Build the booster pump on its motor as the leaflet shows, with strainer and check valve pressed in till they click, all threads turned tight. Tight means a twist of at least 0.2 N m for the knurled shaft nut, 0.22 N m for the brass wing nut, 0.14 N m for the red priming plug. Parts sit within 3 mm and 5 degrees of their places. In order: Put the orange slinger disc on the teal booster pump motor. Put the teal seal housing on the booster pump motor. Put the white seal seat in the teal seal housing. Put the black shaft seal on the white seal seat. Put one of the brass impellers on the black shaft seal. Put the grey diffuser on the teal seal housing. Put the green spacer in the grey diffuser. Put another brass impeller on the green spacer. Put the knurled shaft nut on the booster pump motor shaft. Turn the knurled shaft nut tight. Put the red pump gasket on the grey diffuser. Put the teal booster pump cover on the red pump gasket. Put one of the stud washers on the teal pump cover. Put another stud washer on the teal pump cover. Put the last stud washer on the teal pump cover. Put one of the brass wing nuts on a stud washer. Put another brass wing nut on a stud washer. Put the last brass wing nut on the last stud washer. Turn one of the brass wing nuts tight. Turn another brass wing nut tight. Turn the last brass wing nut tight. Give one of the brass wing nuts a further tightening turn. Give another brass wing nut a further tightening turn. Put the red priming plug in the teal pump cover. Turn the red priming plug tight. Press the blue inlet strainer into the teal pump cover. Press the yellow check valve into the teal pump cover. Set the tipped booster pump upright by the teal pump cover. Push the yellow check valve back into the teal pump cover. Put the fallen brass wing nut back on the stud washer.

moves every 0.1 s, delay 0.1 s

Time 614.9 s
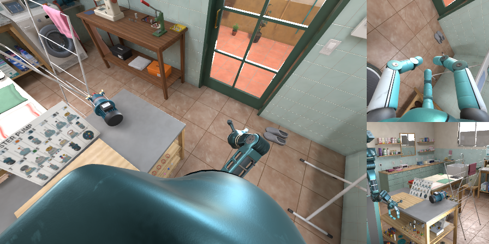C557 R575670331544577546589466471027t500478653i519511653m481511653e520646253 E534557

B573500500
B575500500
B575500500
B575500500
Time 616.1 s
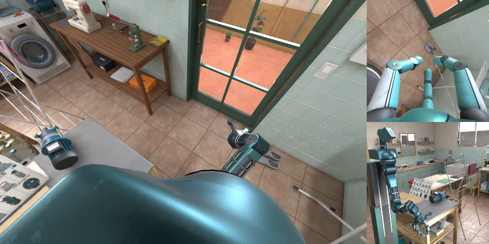C557 R574671331544577546589466471027t500478653i519511653m481511653e519646253 E534557

B554500500
B550500500
B545500500
B540500500
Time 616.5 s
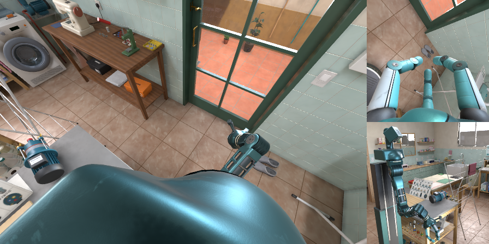C557 R574671331544577546589466471027t500478653i519511653m481511653e520646254 E534557

B535500500
B529500500
B523500500
B517500500
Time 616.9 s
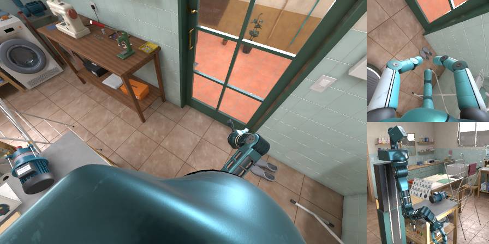C557 R574671330544577546589466471027t500478653i519511653m481511653e520646255 E534557

B511500500
hold
hold
hold
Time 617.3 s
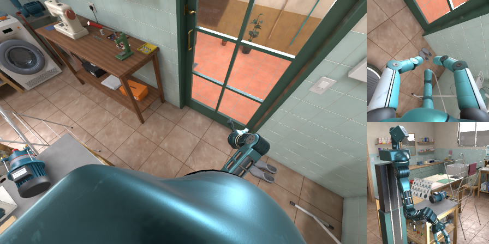C557 R574671330544577546589466471027t500478653i519511653m481511653e521646256 E534557

B501500501
B504500505
B507500512
B511500520
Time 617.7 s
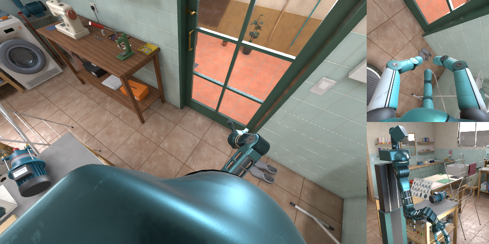C557 R575670331544577546589466471027t500478653i519511653m481511653e522646257 E534557

B515500528
R499500501 B519501534
B522501540
B526501545
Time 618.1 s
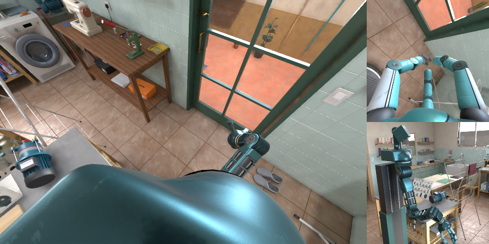C557 R574670331544577546589466471027t500478653i519511653m481511653e521646255 E534557

B529501551
B532502558
B535502563
B538502566
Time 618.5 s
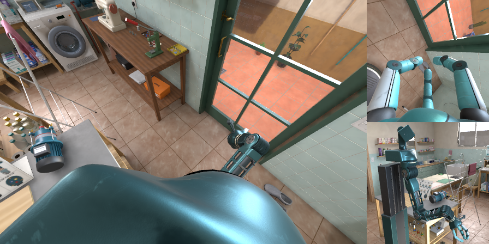C557 R574670331544577546589466471027t500478653i519511653m481511653e521646255 E534557

R499501502 B540503570
B543503576
B544503577
B546504580
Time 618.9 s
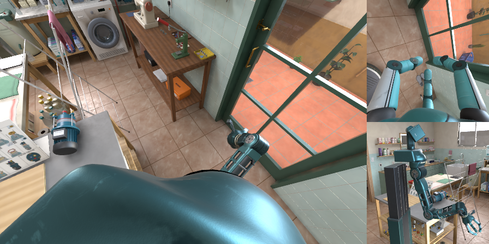C557 R574671331544577546589466471027t500478653i519511653m481511653e521646254 E534557

B547504583
B548504583
B548504584
B548504586
